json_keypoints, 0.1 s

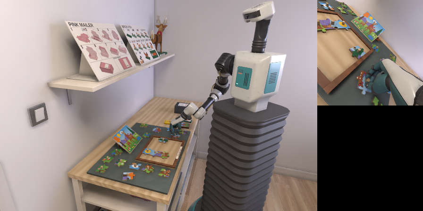R 201 -394 38, 0 0 -100, 82 -57 0, 5, tips 15 37 125, 24 57 126, 6 56 125, -10 40 66, -21 39 59. Base. Camera 951 646 742, -47 -81 -36, -87 50 1
{"arm": {"points": [200.6, -393.8, 158.1, 190.4, -386.9, 38.1, 210.8, -401.2, 38.1], "thumb": [15.4, 36.6, 124.9], "index": [24.0, 57.3, 125.7], "middle": [5.9, 55.8, 125.3], "ring": [-10.1, 40.0, 66.0], "little": [-21.2, 39.2, 59.3]}, "base": [0.0, 0.0, 0.000]}

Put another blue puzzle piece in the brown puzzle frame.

{"arm": {"points": [200.5, -393.8, 157.7, 192.3, -388.3, 37.7, 208.7, -399.7, 37.7], "thumb": [15.4, 43.5, 122.6], "index": [23.4, 56.4, 125.0], "middle": [5.9, 54.6, 124.2], "ring": [-10.1, 40.0, 63.5], "little": [-21.2, 39.2, 56.3]}, "base": [0.1, 0.1, 0.000]}
